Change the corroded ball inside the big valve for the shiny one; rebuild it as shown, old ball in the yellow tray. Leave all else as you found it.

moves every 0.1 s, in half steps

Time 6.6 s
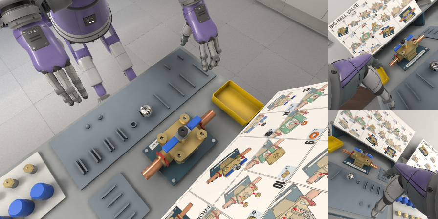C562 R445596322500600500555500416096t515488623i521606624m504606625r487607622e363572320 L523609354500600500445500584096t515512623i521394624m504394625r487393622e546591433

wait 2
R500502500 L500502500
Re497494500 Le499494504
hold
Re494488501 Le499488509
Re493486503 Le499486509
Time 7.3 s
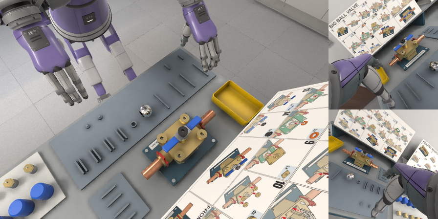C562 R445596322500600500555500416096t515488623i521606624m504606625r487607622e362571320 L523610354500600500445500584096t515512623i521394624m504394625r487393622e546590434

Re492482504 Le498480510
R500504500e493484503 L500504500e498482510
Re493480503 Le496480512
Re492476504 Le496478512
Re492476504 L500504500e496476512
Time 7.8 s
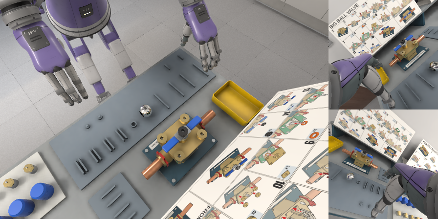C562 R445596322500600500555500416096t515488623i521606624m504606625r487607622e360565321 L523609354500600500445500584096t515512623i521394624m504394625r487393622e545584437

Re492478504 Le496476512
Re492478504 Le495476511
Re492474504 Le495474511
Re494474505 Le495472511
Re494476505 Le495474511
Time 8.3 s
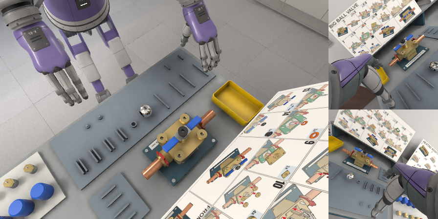C562 R445596322500600500555500416096t515488623i521606624m504606625r487607622e358558322 L523610354500600500445500584096t515512623i521394624m504394625r487393622e544577440

Re494476505 Le493474510
Re495472507 Le493470510
Re495472507 Le491470509
Re494470508 Le491470509
R500498500e496470509 L500500500e491470509
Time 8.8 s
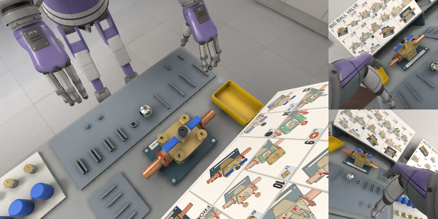C562 R445596322500600500555500416096t515488623i521606624m504606625r487607622e357551324 L523610354500600500445500584096t515512623i521394624m504394625r487393622e542569443

Re497478508 L499500502e493476507
Re498484506 L499498502e494482505
L500498500e495488504
R500496500 Le496490502
R500496500
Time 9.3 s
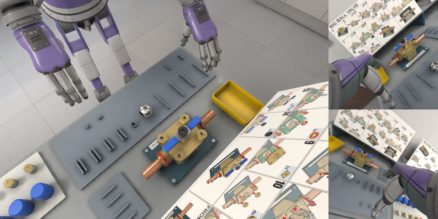C562 R445596322500600500555500416096t515488623i521606624m504606625r487607622e357546326 L523610354500600500445500584096t515512623i521394624m504394625r487393622e540565444

hold
hold
hold
hold
L499500502500506500500
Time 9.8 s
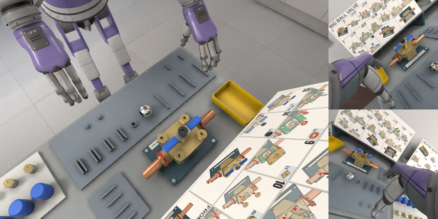C562 R445596322500600500555500416096t515488623i521606624m504606625r487607622e357546326 L523610354500600500445500584096t515512623i521394624m504394625r487393622e540565444

L497504508503518500500
L493508517504532498500
L489512522502544497500
L487512525501554496500
L487508525497560493500
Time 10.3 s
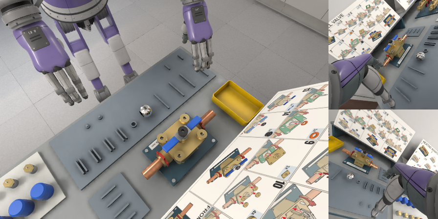C562 R445596322500600500555500416096t515488623i521606624m504606625r487607622e357546326 L521612358503600502475499597096t515512623i521394624m504394625r488393622e541564451

L488502524491558491500
L489500522487554491500
L493496520485546490500
L498492513484536491500
L499494509486526492500
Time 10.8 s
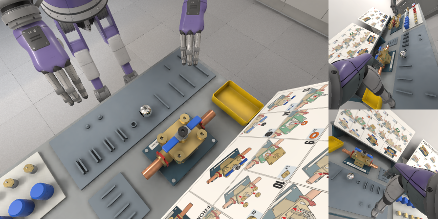C562 R445596322500600500555500416096t515488623i521606624m504606625r487607622e357546326 L519612363510599488520510597096t515512623i521394624m504394625r487393622e541562464

L499496504492514494500
L499498502498506499500
hold
R500500500 L500500500500500500500
L500500500
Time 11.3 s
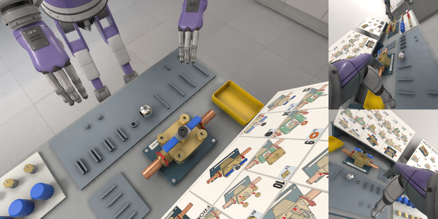C562 R445596322500600500555500416096t515488623i521606624m504606625r487607622e357546326 L519611363511598483527513595096t515512623i521394624m504394625r487393622e540561466

hold
R500502503503500500500
R503506510507500497500
R506510516512500496500
R509516526521498495500
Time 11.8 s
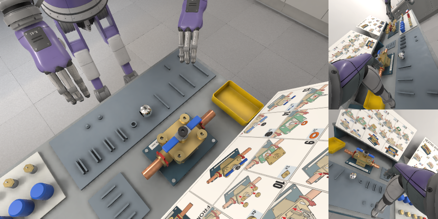C562 R445597324502600505555503416096t515488623i521606624m504606625r487607622e357547326 L519611363511598483527513595096t515512623i521394624m504394625r487393622e540561466

R514520536528500495500
R517520546535500493500
R520518555541502490500e498506499
R522514562551504487500e500506500
R526508567556508486500e500510500 Le502494501
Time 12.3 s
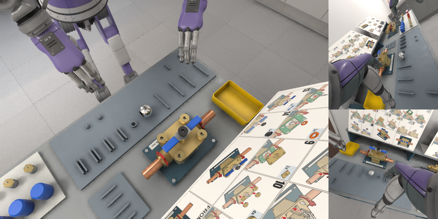C562 R451602338510592538555527421096t515488623i521606624m504606625r487607622e357549325 L519611363511598483527513595096t515512623i521394624m504394625r487393622e540561466

R532500569562512485500e498516499
R536488567566516483500e500518500
R542478566573522480500e500520500
R547462555578528479500e499520502
R550452537581532479500e500524503
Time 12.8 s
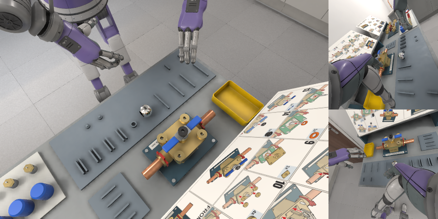C562 R462596357533549581551563441096t515488623i521606624m504606625r487607622e358554325 L519611363511598483527513595096t515512623i521394624m504394625r487393622e540561466

R555440516585540479500e500522503
R557438491588548483500e499524502
R556436466591554486500e498524503
R550440442593558489500e497522505
R542444419599562494500e494520505
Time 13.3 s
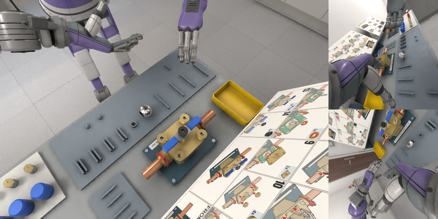C562 R478577352571476567546587483096t515488623i521606624m504606625r487607622e357560326 L519611363511598483527513595096t515512623i521394624m504394625r487393622e540560466

R529454406602560498500e491518506
R518468398604558502500e491514506
R506482394605556503500e488510506
R495502396607554504500
R486522402605552508500
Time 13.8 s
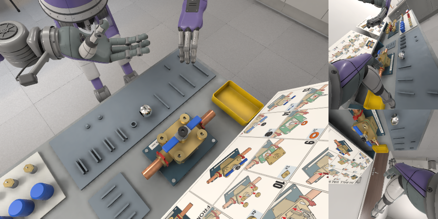C562 R482569322586452481551576541096t515488623i521606624m504606625r487607622e355564327 L519611363511598483527513595096t515512623i521394624m504394625r487393622e540560466

R477538408606552509500
R470554420604550509500
R463568438601548510500e488510506
R458576456597546512500e491508506
R455582473594544512500e491508506
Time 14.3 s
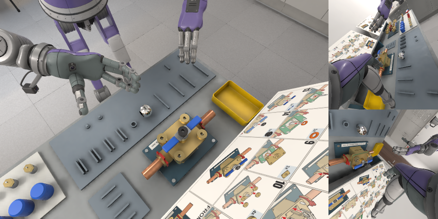C562 R472587300563510423573526563096t515488623i521606624m504606625r487607622e352566329 L519611363511598483527513595096t515512623i521394624m504394625r487393622e540561466

R456576489590542512500e491506506
R454572499587540515500e492504504
R454558507580538515500
R456548511574538513500
R460534511567536513500
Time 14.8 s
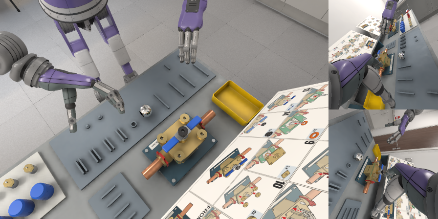C562 R459606301531572438592494539096t515488623i521606624m504606625r487607622e350566330 L519611363511598483527513595096t515512623i521394624m504394625r487393622e540560466

R465522512562534512500
R468512511555532509500
R472504512548528509500
R476500513542524510500
R481498513534520507500
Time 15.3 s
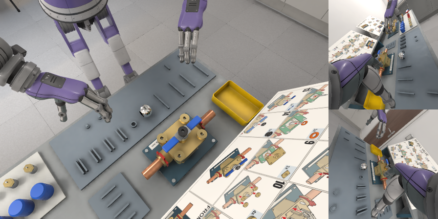C562 R450611306510596475599491508096t515488623i521606624m504606625r487607622e349564330 L519611363511598483527513595096t515512623i521394624m504394625r487393622e540560466

R485496511528516505500
R489496509521512505500
R494496505515508503500
R498498503
R499500502
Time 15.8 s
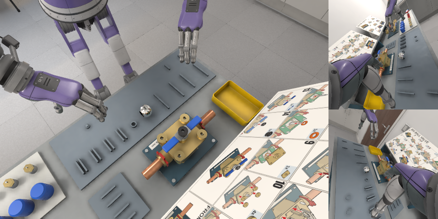C562 R447610308506599492600494496096t515488623i521606624m504606625r487607622e349563330 L519611363511598483527513595096t515512623i521394624m504394625r487393622e540560466

hold
hold
hold
Lm500503500
Li498500500m500520498r500513502
Li496500500m500547483r500540494
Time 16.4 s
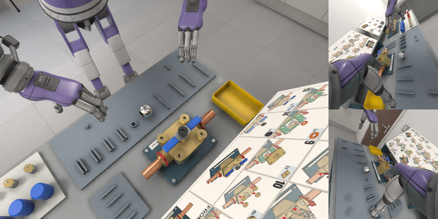C562 R447610308506599491600494497096t515488623i521606624m504606625r487607622e349563330 L519611363511598483527513595096t515512623i520394624m504408624r487402623e540560466

Li495500500m502555459r502561468
Lm502537455r503549450
Li498500500m502514469r503522454
hold
Lr500500492
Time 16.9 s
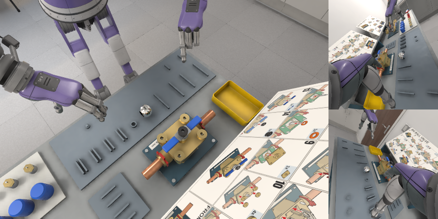C562 R447610308506599491600494497096t515488623i521606624m504606625r487607622e349563330 L519611363511598483527513595072t515512623i515395624m506457575r490460567e540560466

Lm500500499r500500498
Rm500497500 Lm500500499
Ri498500500m500480498r500487501
Ri496500500m500453483r500460494
Ri495500500m502445459r502440468
Rm503463455r503451451
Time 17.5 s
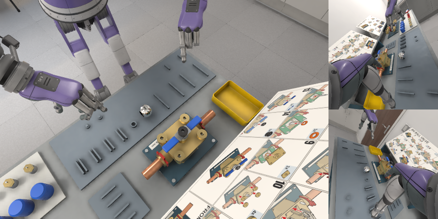C562 R447610308506599491600494497075t515488623i517605624m505550595r488551602e349563330 L519611363511598483527513595072t515512623i515394624m506457574r490460567e540560466

Ri498500500m502486469r503478454
hold
Rm500499496
hold
E499509
E496524
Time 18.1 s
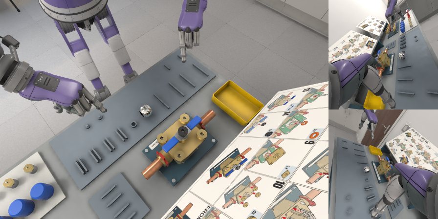C562 R447610308506599491600494497072t515488623i515606624m506543574r490540566e349563330 L519611363511598483527513595072t515512623i515394624m506457574r490460567e540560466

E494536
E494532
hold
hold
hold
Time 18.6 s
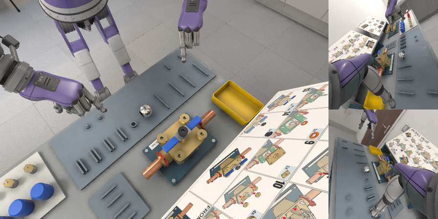C562 R447610308506599491600494497072t515488623i515606624m506543574r490540566e349563330 L519611363511598483527513595072t515512623i515394624m506457574r490460567e540560466

hold
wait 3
B505497503
B516492510
B530485518
B542479525
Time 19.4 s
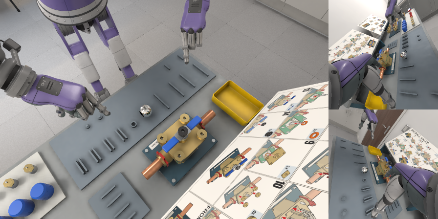C562 R450609305506599491600494499072t515488623i515606624m506543574r490540566e352563321 L520611362511598483525514596072t515512623i515394624m506457574r490460567e540560462

B549475530
B551475531
B547477528
B538481523
R500498506500500500500 B527486517
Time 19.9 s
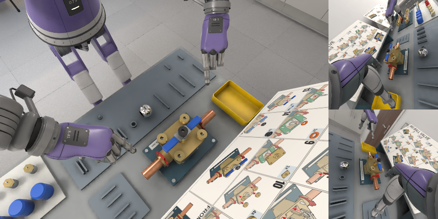C562 R469610279507599492599494510072t515488623i515606624m506543574r490540566e369563288 L533611342513598485514513598072t515512623i515394624m506457574r490460567e541560447

B512494508
hold
hold
hold
hold
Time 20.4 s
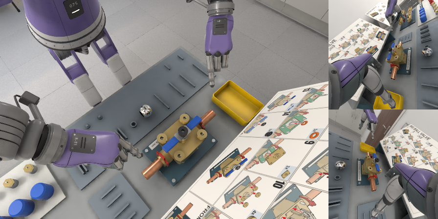C562 R472610277507599492599494511072t515488623i515606624m506543574r490540566e371563284 L534611342513598485513513598072t515512623i515394624m506457574r490460567e541560446

hold
hold
hold
R523502504501490501500t500504501i500496501 L488504484500512494500t500496501i500504501
R547506507502478504500t500510502i500491502 L475508464499522489500t500490502i500509502
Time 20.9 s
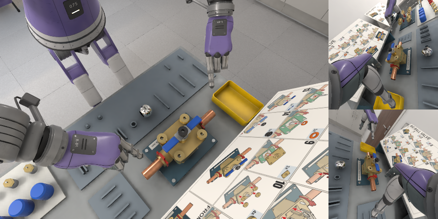C562 R473610277507600493599494514070t515489623i515604624m506543574r490540566e373564283 L534611340514598485516513598070t515511623i515396624m506457574r490460566e542561444

R564508509502470504500t500512501i500489501 L469510453501528487500t500489501i500511501
R571506510502466504500t500513500i500487500 L469510451501532487500t500487500i500513500
R576506514502464504500t500510500i500489500 L465510449499534486500t500490500i500511500
R574506513503464506500t500511500i500488500 L465510452499532486500t500489500i500512500
R573506512503466506500t500506500i500494500 L465510452499530486500t500494500i500506500
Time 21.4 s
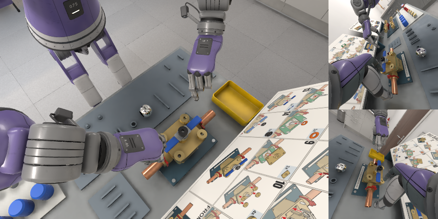C562 R490612280504600496592498540044t515506625i515587625m506543574r490540566e397568281 L526614328521596480542510590045t515495625i515413625m506457574r490460566e544565430

R574506513502466504500t501524497i501477497m500500498r500500498 L466510451499532486500t501476497i502522497m500500498r500500498
R573510512502466504500t500502500i500497500m500501500r500500499 L466510451499534486500t500498500i500503500m500499500r500500499e501502439
R564514509502468504500t500504500i500496500 L469510453499532486500t500496500i500504500m500500501e498500442
R546526509501478501500t499493501i499509501m500500501r500500501 L471516458498528487500t499507501i498492501m500500501r500500501e496504448
R526538504500490500500 L476526467499522489500
